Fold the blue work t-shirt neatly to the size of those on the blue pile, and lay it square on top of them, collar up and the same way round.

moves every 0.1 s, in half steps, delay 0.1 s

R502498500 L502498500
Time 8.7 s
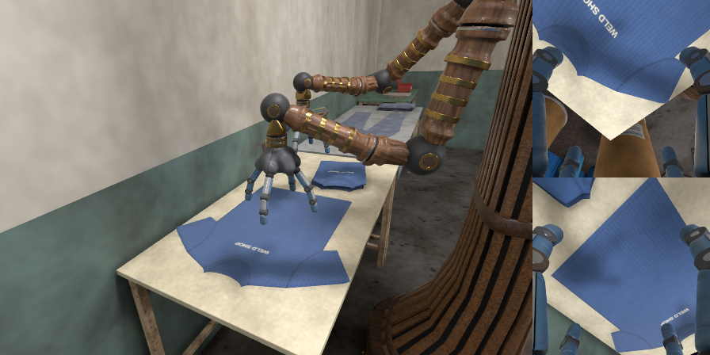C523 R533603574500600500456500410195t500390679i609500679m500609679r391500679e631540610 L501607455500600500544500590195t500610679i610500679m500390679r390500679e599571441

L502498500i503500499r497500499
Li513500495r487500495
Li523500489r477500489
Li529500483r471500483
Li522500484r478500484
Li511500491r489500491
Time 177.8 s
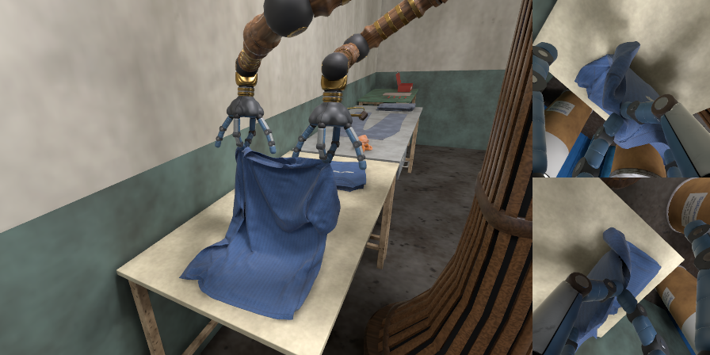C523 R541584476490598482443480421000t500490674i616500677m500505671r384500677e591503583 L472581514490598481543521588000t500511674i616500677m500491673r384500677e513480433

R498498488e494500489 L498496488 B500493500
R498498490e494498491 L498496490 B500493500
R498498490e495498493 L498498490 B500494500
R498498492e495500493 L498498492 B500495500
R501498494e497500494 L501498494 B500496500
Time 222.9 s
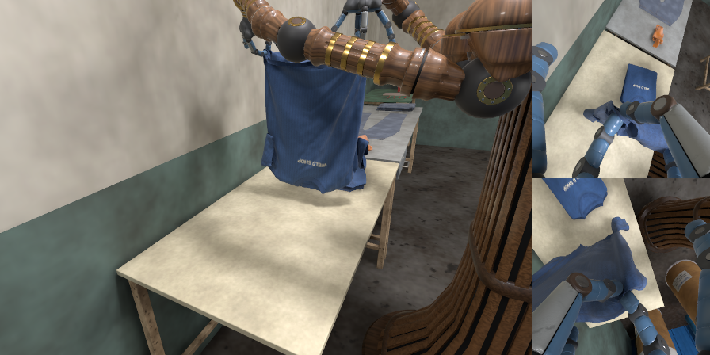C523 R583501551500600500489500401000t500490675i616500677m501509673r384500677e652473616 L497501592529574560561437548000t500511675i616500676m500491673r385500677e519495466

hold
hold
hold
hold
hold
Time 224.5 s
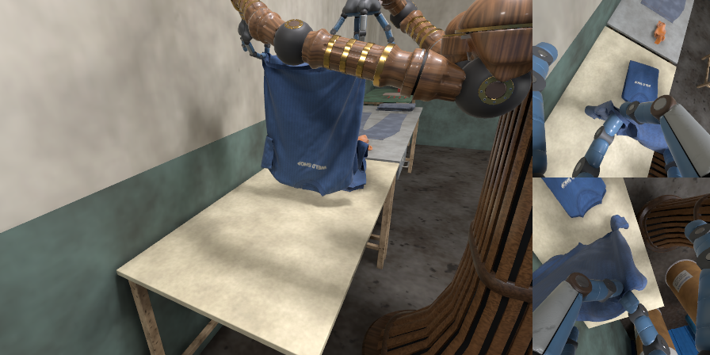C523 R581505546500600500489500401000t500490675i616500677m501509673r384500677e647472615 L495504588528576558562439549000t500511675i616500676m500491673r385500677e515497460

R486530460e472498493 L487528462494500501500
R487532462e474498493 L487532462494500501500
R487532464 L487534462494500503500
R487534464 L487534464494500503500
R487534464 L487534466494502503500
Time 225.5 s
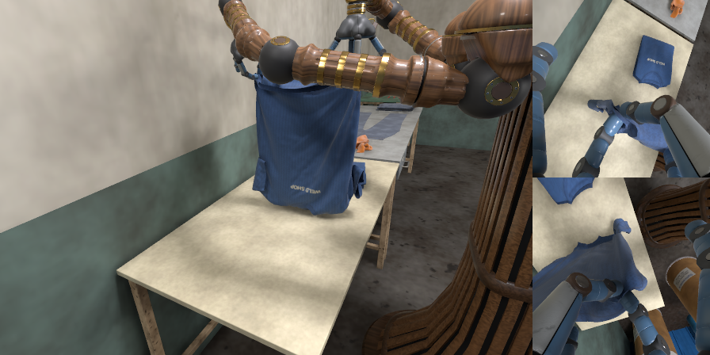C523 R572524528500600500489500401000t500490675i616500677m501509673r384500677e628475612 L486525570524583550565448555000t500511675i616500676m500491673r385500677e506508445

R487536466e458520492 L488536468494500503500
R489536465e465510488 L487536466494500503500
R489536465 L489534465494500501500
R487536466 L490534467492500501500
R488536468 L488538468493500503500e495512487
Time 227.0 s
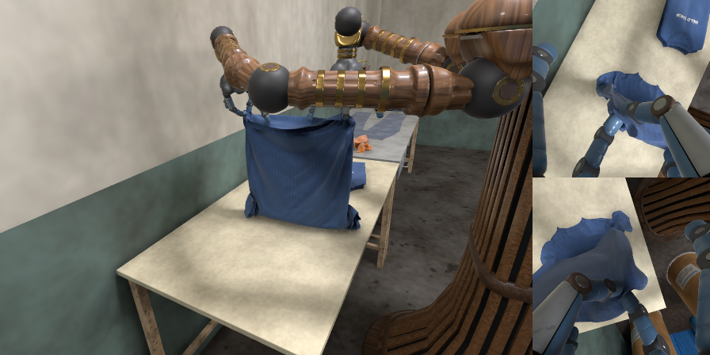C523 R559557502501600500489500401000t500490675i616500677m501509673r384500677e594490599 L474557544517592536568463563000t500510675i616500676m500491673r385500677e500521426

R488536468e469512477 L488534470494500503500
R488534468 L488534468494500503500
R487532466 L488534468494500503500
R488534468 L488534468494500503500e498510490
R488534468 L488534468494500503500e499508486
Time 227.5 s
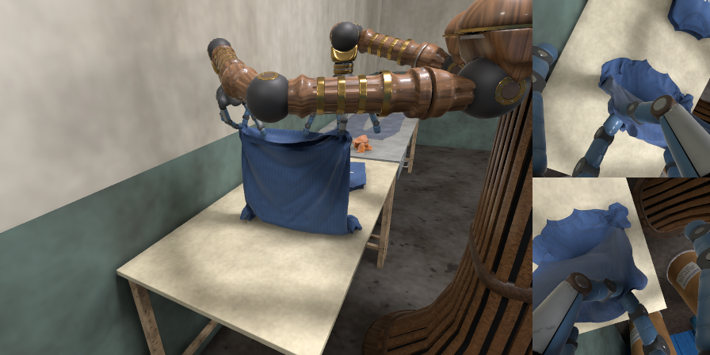C523 R555567493501600500489500401000t500490675i616500677m501509673r384500677e585493591 L469567535515594530570468564000t500510675i616500676m500491673r385500677e499525420

R489534465 L488532468494500503500
R489534465 L490532467494500503500
R488534468 L488534468493500503500
R488532468 L488534468493500503500
R488534468 L488534470494500501500
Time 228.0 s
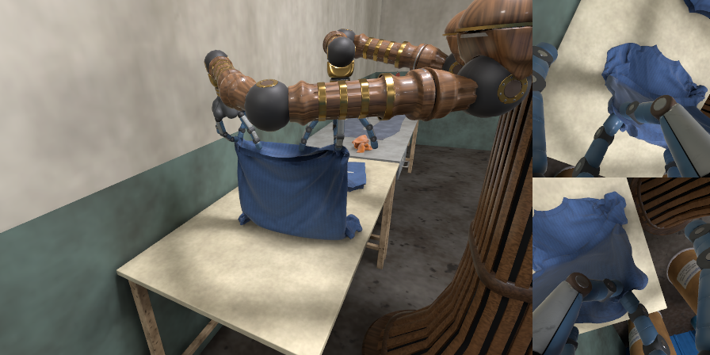C523 R551577484501600500489500401000t500490675i616500677m501509673r384500677e576499583 L465577526512596525570474566000t500510675i616500676m500491673r385500677e499529414

R488534468e476520472 L488532468494500503500
R488532468e478518472 L487532466494500503500e500506490
R488532468e479520474 L488532468494500503500
R488532468 L488530470494500503500
R488530472 L490528471494500503500
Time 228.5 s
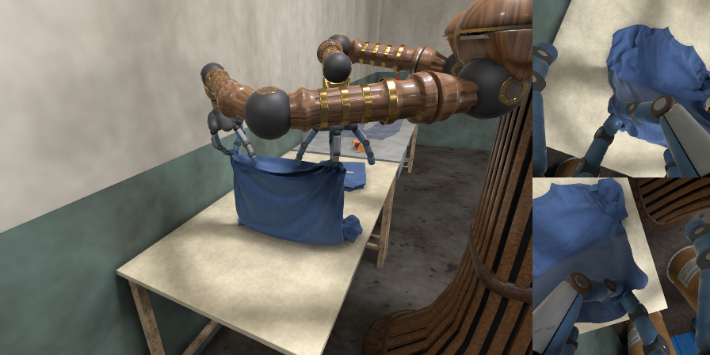C523 R546587475501600500489500401000t500490675i616500677m501509673r384500677e569504574 L460587517510597520571479567000t500510675i616500676m500491673r385500677e499532409

R491526473 L491524473494500503500
R494520479 L492522479494500503500
R497516484 L495516485
R498510490 L498508490
R501504494 L501504494498500500500
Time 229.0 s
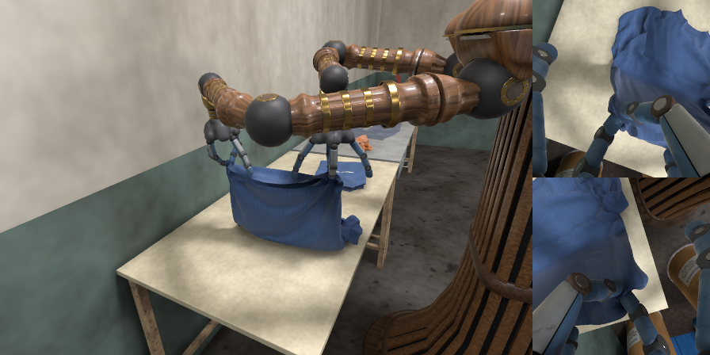C523 R543594468500600500489500401000t500490675i616500677m501509673r384500677e565508568 L457594510508598517571483568000t500510675i616500676m500491673r385500677e499534406

R502500498
hold
hold
hold
hold
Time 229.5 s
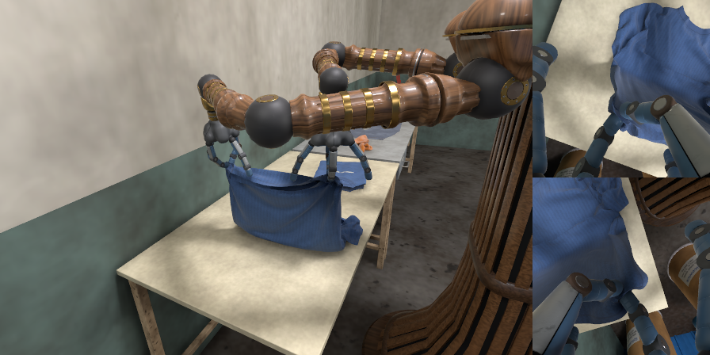C523 R542594468500600500489500401000t500490675i616500677m501509673r384500677e565508568 L457594510508598516571483568000t500510675i616500676m500491673r385500677e499534406

L503498504
R505500505 L503498506
L503498506
R503498504
hold
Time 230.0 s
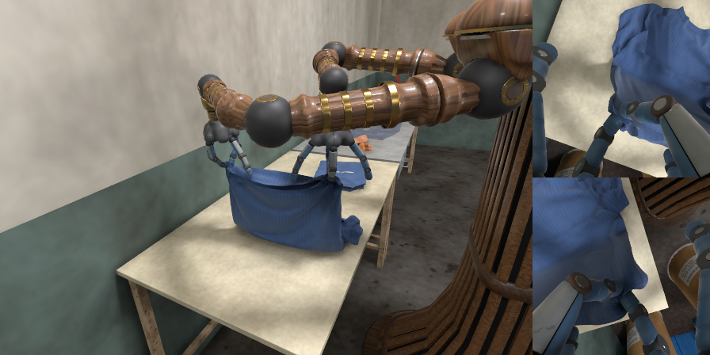C523 R543594468500600500489500401000t500490675i616500677m501509673r384500677e565509569 L457594510508598516571483568000t500510675i616500676m500491673r385500677e499534407

hold
hold
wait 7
R505496503 L505496503
R505494505 L505492505
R507488507 L508486509
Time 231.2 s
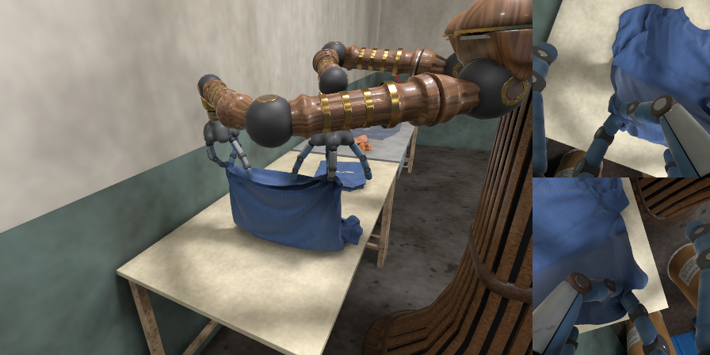C523 R543594469500600500489500401000t500490675i616500677m501509673r384500677e565508569 L457594511508598516571483568000t500510675i616500676m500491673r385500677e499534407

R510482510 L508482511502500500500
R511478514e511484516 L509478515504500499500
R512474518 L511474516504500499500e499488515
R512468522 L514466522506500497500e499484516
R515462526 L515462526506500497500
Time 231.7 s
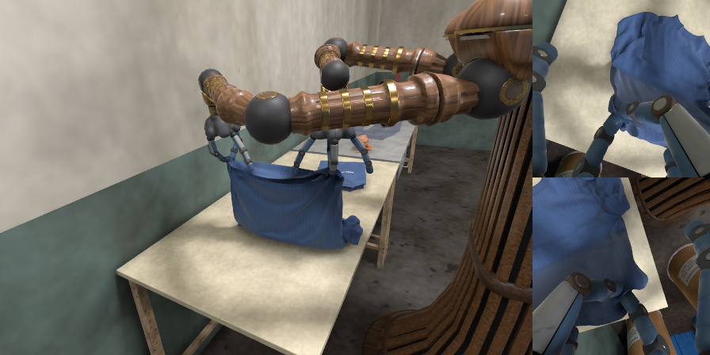C523 R545588472500600500489500401000t500490675i616500677m501509673r384500677e568503573 L459589514509598518571481568000t500510675i616500676m500491673r385500677e499531408

R518458529 L516458530506500497500
R519454533 L518452531507500497500
R519448537 L519446535507500497500
R522444539e533474536 L522442539509500496500
R524440542e538470538 L524440542509500496500
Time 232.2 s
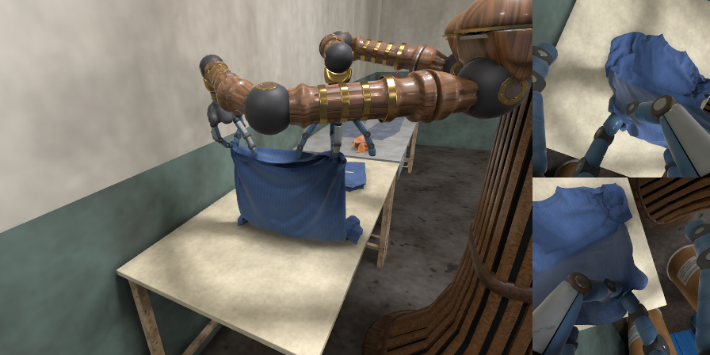C523 R549576481500600500489500401000t500490675i616500677m501509673r384500677e576496583 L463576523513596525570474566000t500510675i616500676m500491673r385500677e499527414

R525438544e540474539 L524438542509500496500
R525440544e542476539 L525438544509500496500
R523440545e544476538 L523440545509500496500
R523440547e544480536 L525438544509500496500
R525440546e546480536 L525438544511500496500
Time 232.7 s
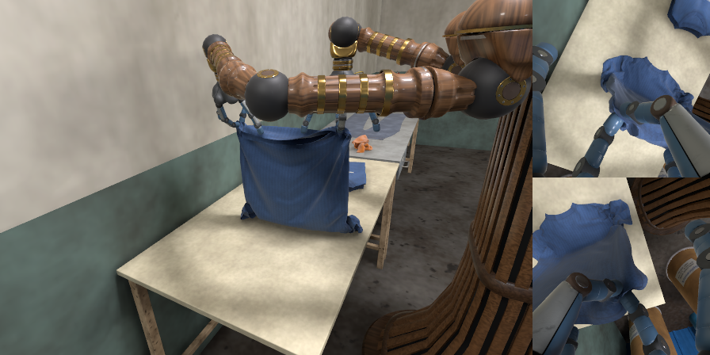C523 R555559493499600499489499401000t500489675i616500677m501509673r384500677e589488593 L469559536517593533569465563000t500510675i616500676m500491673r385500677e500521421

R525440546 L525440544511500496500
R525440546 L525442544509500496500e507476537
R525440544 L525440544509500496500
R525440544 L525438546511500496500
R525440546e548486528 L525438544512498498500
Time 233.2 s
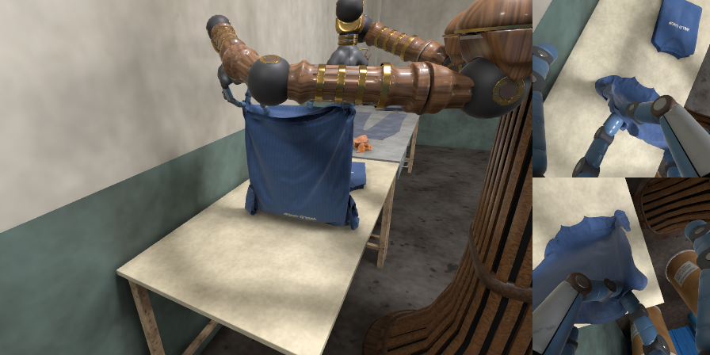C523 R561542507499600499489499401000t500489675i616500677m501509673r384500677e603483603 L475542549520589541568457560000t500511675i616500676m500491673r385500677e501514430

R523438546e550484525 L525436544512498500500
R523434545 L524432542512498500500
R525432544 L524432542512498500500
R525432544 L525432544513500502500e513468538
R525434544 L525434546511500502500
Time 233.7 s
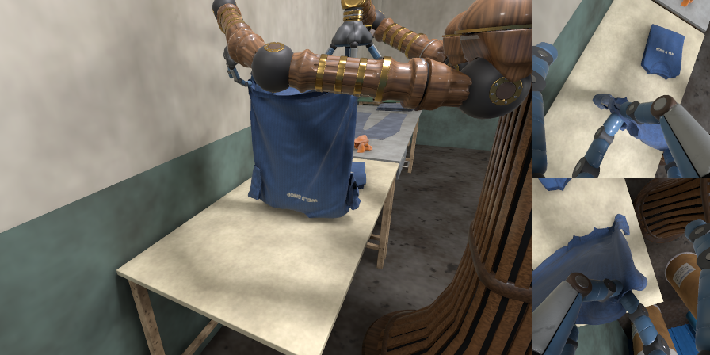C523 R568524520499600499490499401000t500489675i616500677m501509673r384500677e617479609 L482524562521584551566450556000t500511675i616500676m500491673r385500677e504507438

R525436544e539488515 L525436544512498500500
R525440546e539490515 L527440544512498500500
R525446546e538498515 L527444546512498500500
R525452548e538504515 L527452548512498500500
R526458552e548498515 L528460550512498500500
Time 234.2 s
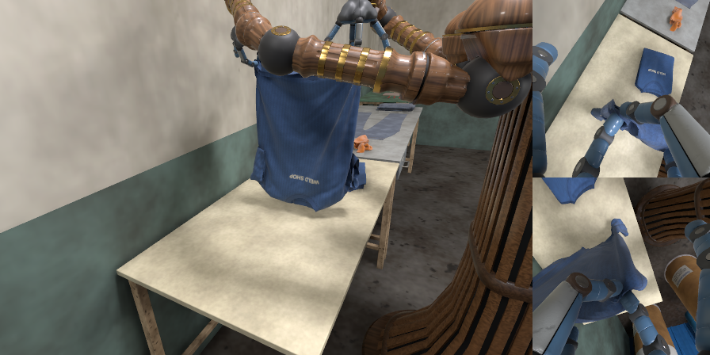C523 R575508534499600499490499401000t500489675i616500677m501509673r384500677e630477614 L489508576520578559565444551000t500511675i616500676m500491673r385500677e509500448

R529466554e567482512 L528464552513498502500
R529474554e566490514 L530472553513498502500
R531480555e554506516 L530480553514498499500
R531482557e567498512 L529484556514500499500
R529484556e573492507 L529486556512500500500
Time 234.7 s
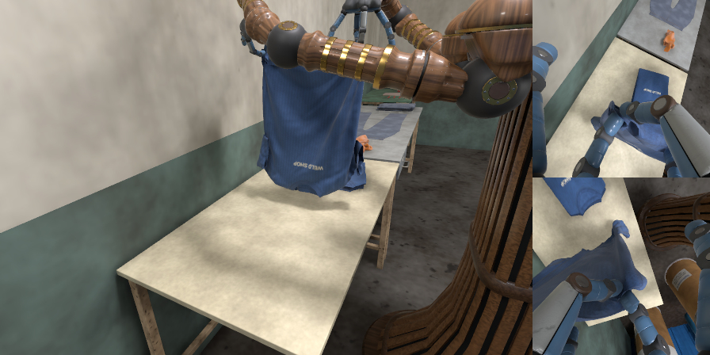C523 R583500550500600499490499401000t500489675i616500677m501509673r384500677e650475617 L497500592520571568565439545000t500511675i616500676m500491673r385500677e514498458

R529486554e575486500 L530488553512498500500
R528490550e565492500 L527488548510498500500
R527492544e545506504 L524492542510498500500
R522492539e543504502 L524494538510498500500
R517494533e548492495 L518496531508498500500
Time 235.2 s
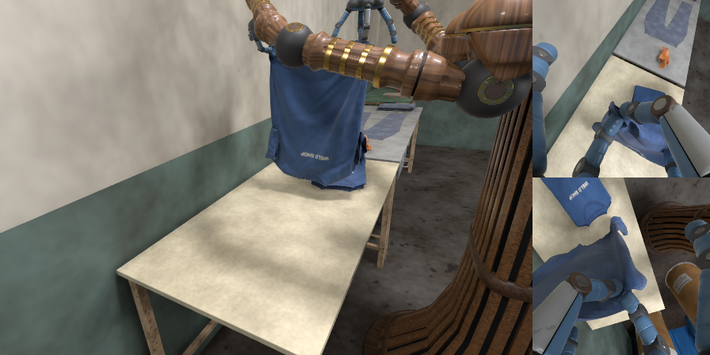C523 R590497565500600499490499401000t500489675i616500677m501509673r384500677e668474617 L504497608520564574564435540000t500511675i616500676m500491673r385500677e518499466

R515496528e536496497 L517494525506500501500
R516496521e519508503 L514496520506500501500
R513498516 L511498516
R508498509 L508498509
R505498503 L505496503502498500500
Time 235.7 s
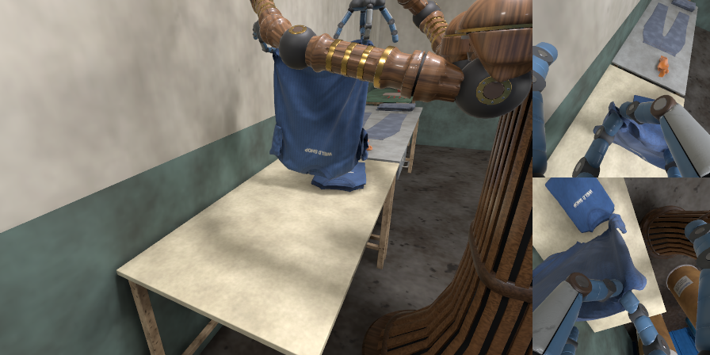C523 R594497573500600499490499401000t500489675i616500677m501509673r384500677e675475617 L508497615520561577564433537000t500511675i616500676m500491673r385500677e521500471

hold
hold
hold
hold
R502498498
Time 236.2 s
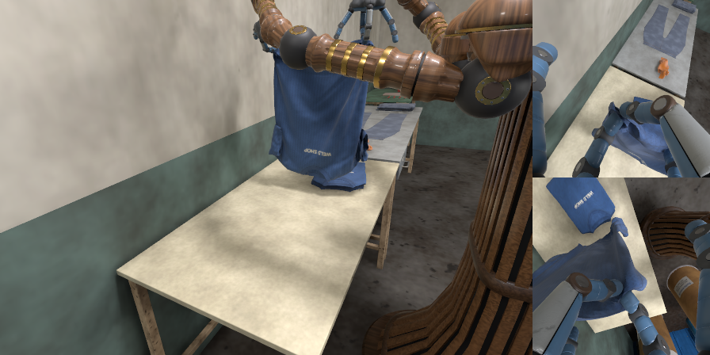C523 R594497573500600500489500401000t500489675i616500677m501509673r384500677e675475617 L508497616519561577564433537000t500511675i616500676m500491673r385500677e521500471

L504498497
R501498496 L503498495
R500498492 L502498491
R500496492
hold
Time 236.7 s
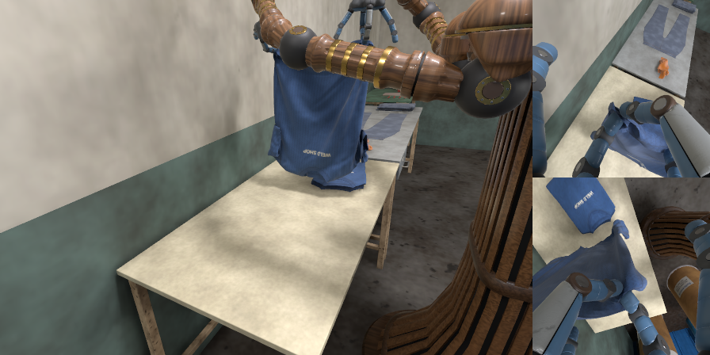C523 R594497573500600500489500401000t500489675i616500677m501508673r384500677e675475617 L508497616519561577564433538000t500511675i616500676m500491673r385500677e520500470

R501498496
hold
hold
hold
hold
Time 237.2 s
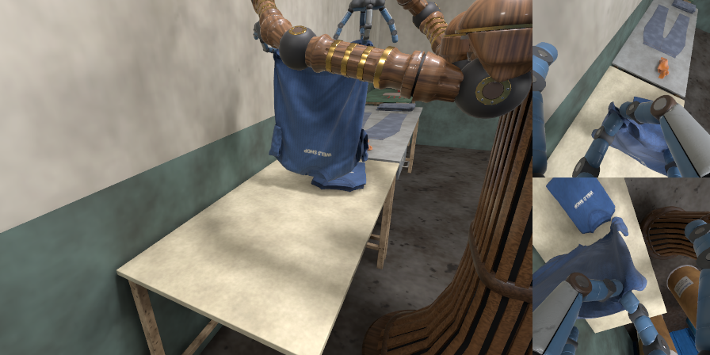C523 R594497573500600500489500401000t500489675i616500677m501508673r384500677e674475617 L508497616519561577564433537000t500511675i616500676m500491673r385500677e520500470

hold
hold
hold
hold
hold
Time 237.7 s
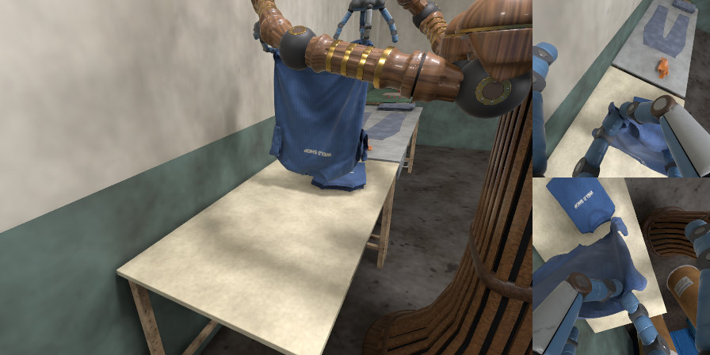C523 R594497573500600500489500401000t500489675i616500677m501508673r384500677e674475617 L508497615519561577564433537000t500511675i616500676m500491673r385500677e520500470

hold
hold
hold
hold
hold
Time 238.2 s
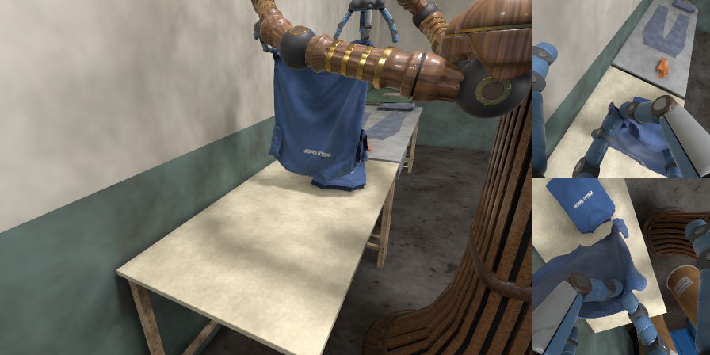C523 R594497573500600500489500401000t500489675i616500677m501508673r384500677e674475617 L508497615519561577564433537000t500511675i616500676m500491673r385500677e520500470

hold
hold
hold
hold
hold
hold
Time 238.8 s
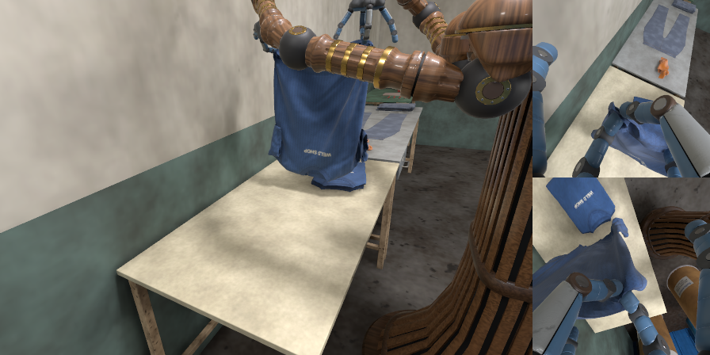C523 R594497573500600500489500401000t500489675i616500677m501509673r384500677e674475617 L508497615519561577564433537000t500511675i616500676m500491673r385500677e520500470

hold
hold
hold
R501500494 L501500494500502500500
R500502490 L498502490
R497508486 L497508484498500500500
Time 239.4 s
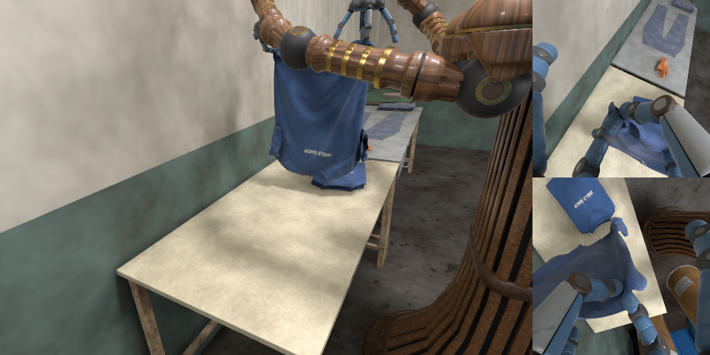C523 R594498573500600500489500401000t500489675i616500677m501508673r384500677e674475617 L508497615520561577564433537000t500511675i616500676m500491673r385500677e520500470

R494512481 L494512479496500501500
R491516473 L491516473496500499500
R488520468e484498501 L490520469496500499500
R485524462e482496499 L485524462494502499500
R484524456e473496499 L484524456492502500500
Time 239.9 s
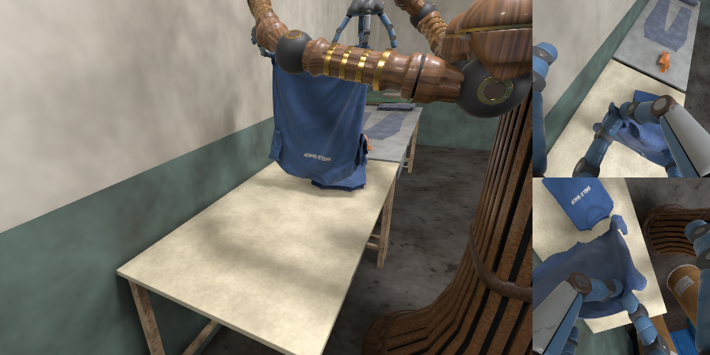C523 R590503566500600500489500401000t500489675i616500677m501508673r384500677e670474617 L505503608520564574564434540000t500511675i616500676m500491673r385500677e516503465

R483522452e467494498 L481520453492502500500
R480518451e465492497 L481516453492502500500
R480514451e462490495 L480514451492502500500
R480512449e462488493 L480514449492502500500
R480514449e460486491 L480512449492500500500
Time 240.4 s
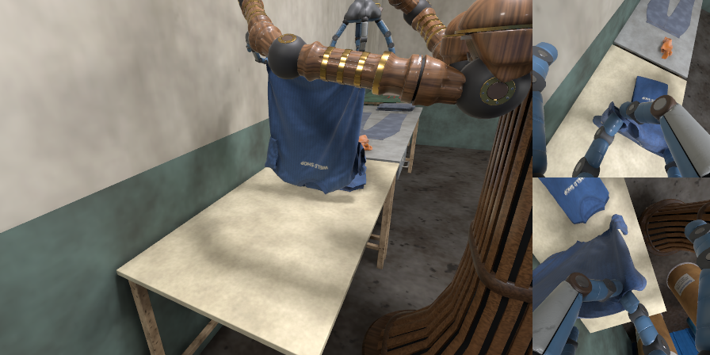C523 R584509554500600500489500401000t500489675i616500677m501508673r384500677e661469615 L498509596521570568564437544000t500511675i616500676m500491673r385500677e512505457

R480516449e456490492 L480514451492500500500
R480516451e445508500 L478518451489502498500
R481520455e434526506 L481520453489502498500
R481524455e439518501 L479522455492502500500
R481524455e448506494 L482524457492502500500
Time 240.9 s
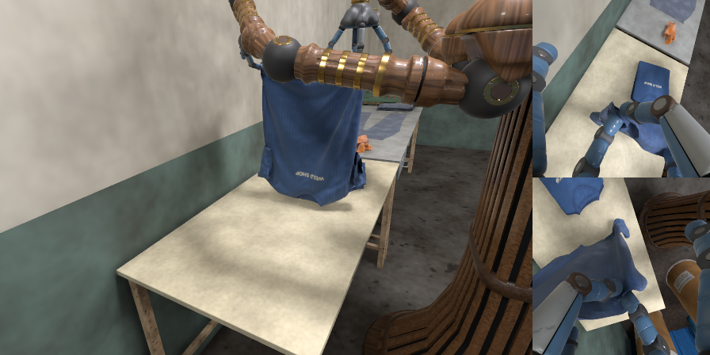C523 R578515541500600500489500401000t500489675i616500677m501508673r384500677e647470614 L492515583522575562564441548000t500511675i616500676m500491673r385500677e508507450

R483526454e442516497 L483524454489502498500
R485528454e433532501 L483526454489502498500
R484530456e438524496 L482530457492502500500
R482530457e451510489 L482532459492502500500
R484530456e455506488 L484530460492502500500
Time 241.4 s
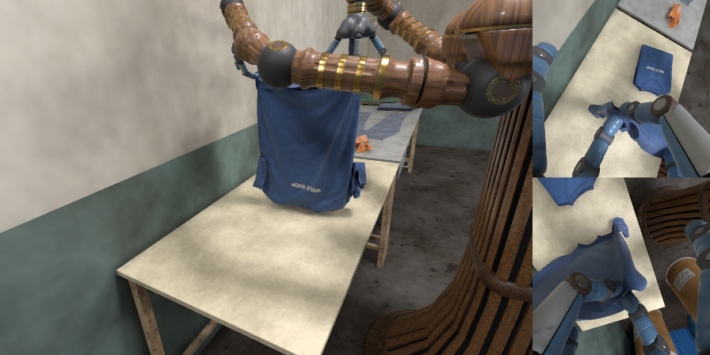C523 R572523530500600500489500401000t500489675i616500677m501508673r384500677e632473612 L487523572524580555564444552000t500511675i616500676m500491673r385500677e505510444

R486532460e446524492 L484530458492500500500
R484532460e436542496 L486530458492500501500
R484534460e441534491 L485534462493500503500
R485536462 L485536464493500503500
R487536464 L487536462492502501500
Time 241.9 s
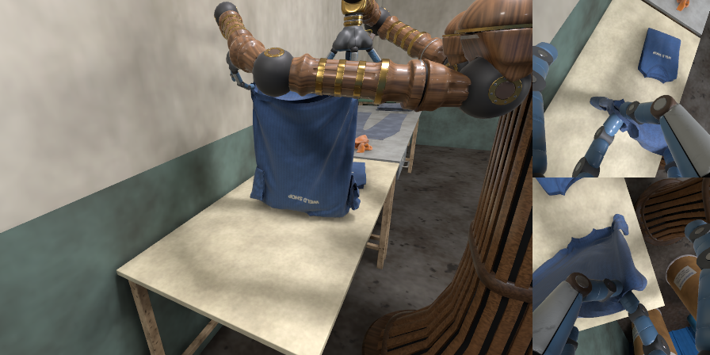C523 R567533519500600500489500401000t500489675i616500677m501508673r384500677e617478609 L482533562523584550565449556000t500511675i616500676m500491673r385500677e503513437

R487536462 L487536462492502501500
R487536462 L487536464493500503500e495510487
R487538464 L487536466493500503500e497506482
R487536466e455532486 L487536464493500503500
R485536464e444552486 L487536466493500503500
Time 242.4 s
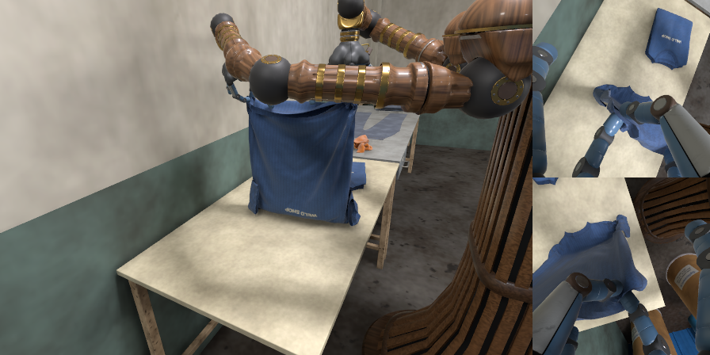C523 R563544510500600500489500401000t500489675i616500677m501508673r384500677e605482604 L477544552521588543567455559000t500511675i616500676m500491673r385500677e501517430

R485538464e448546483 L485538466492500501500
R485538464 L485536466492500501500
R487536464 L487536464494500503500
R489536463 L487536462494500503500
R489536463 L487536464493500503500
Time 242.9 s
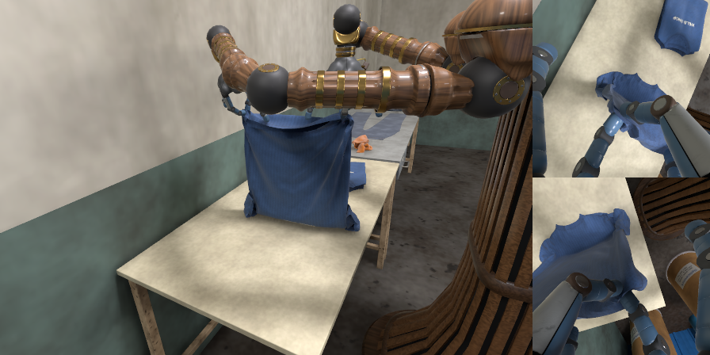C523 R558555500501600500489500401000t500489675i616500677m501508673r384500677e593490597 L472555542519591538568460561000t500511675i616500676m500491673r385500677e500521423

R487536466 L487536466493500503500
R485536466e469516475 L488534468493500503500
R487536466e471514475 L485536466493500503500
R487536466e471518475 L487536466493500503500
R487536464 L487536466493500503500
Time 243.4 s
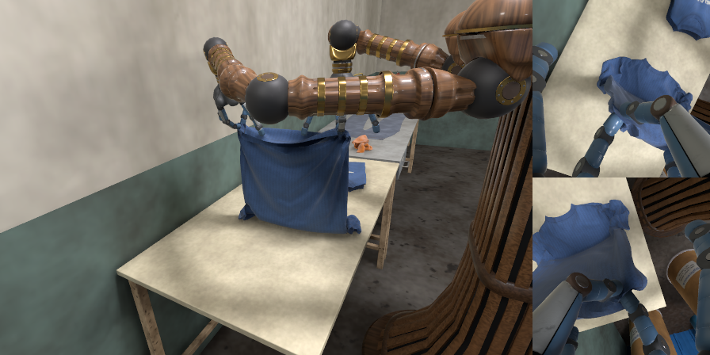C523 R553566490501600500489500401000t500489675i616500677m501508673r384500677e583493589 L468566532516594532569467564000t500511675i616500676m500491673r385500677e499525418

R487536466 L487534466493500503500e500504488
R487536466 L487536466493500503500
R487536466 L488536468493500505500
R488538468 L488538468493500503500
R488536468 L488536468494500503500
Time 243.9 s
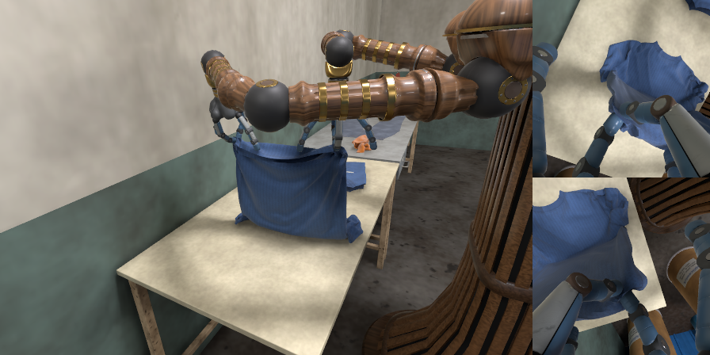C523 R549577481501600500489500401000t500489675i616500677m501508673r384500677e574499581 L463577523513596525570473566000t500510675i616500676m500491673r385500677e499528412

R487536466 L488536468494500503500
R487536466e476522468 L488536468493500503500
R485536466e478520472 L487536466493500503500
R488536470e478526470 L488534468493500503500
R490532471e481526473 L491530473493500503500
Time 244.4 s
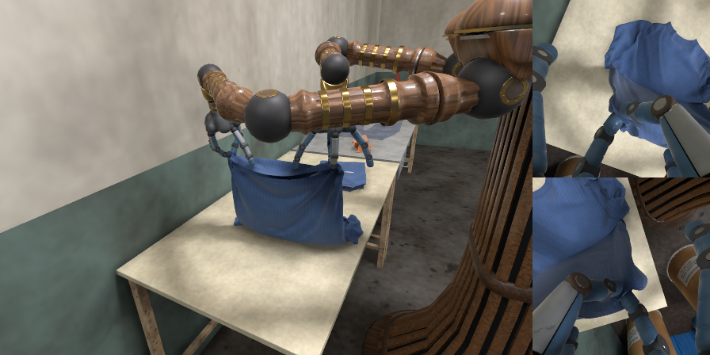C523 R544588471501600500489500401000t500489675i616500677m501508673r384500677e567505572 L458588513510598520571479567000t500510675i616500676m500491673r385500677e499532407

R494528477e486520480 L492526477494500503500
R495520483 L495520483496500503500
R497514486 L497516486496500503500
R498510490 L499510492
R499506494 L499504496
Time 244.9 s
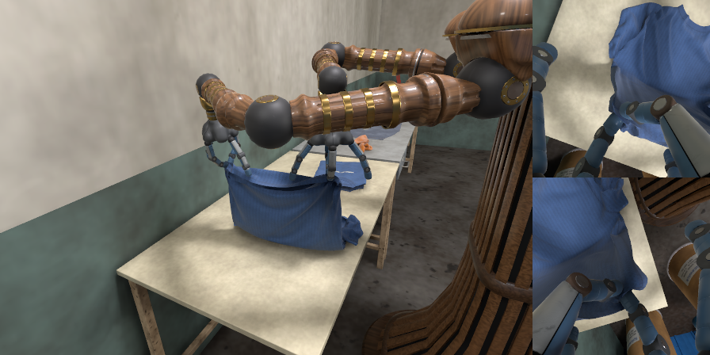C523 R541594466500600500489500401000t500489675i616500677m501508673r384500677e564509567 L456594508508598516571483568000t500510675i616500676m500491673r385500677e499534405

L502500498498500502500
hold
hold
R504498501
hold
R505498503 L503498504
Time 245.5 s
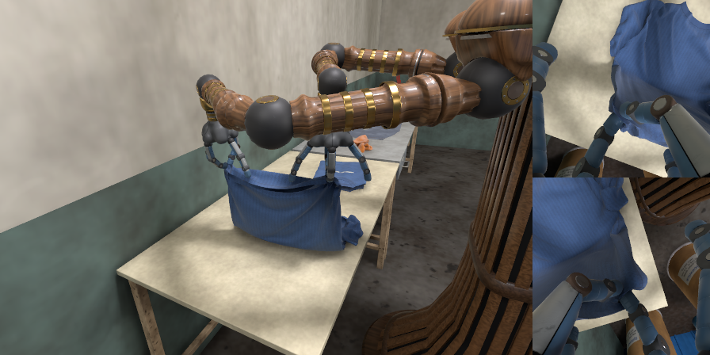C523 R541594466500600500489500401000t500489675i616500677m501508673r384500677e564509566 L456594508507599515572484568000t500510675i616500676m500491673r385500677e499534405

hold
R505498503 L505496503
hold
hold
hold
